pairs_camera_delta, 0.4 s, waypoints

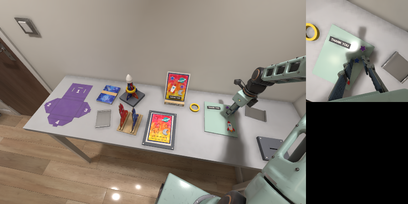R 439 58 790, -3 57 82, 86 -40 31, 35. Base. Camera 694, 0 -61 -79

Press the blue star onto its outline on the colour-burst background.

position x=+0 y=+2 z=+2 rotation rx=+0.1 ry=+0.1 rz=+0.0
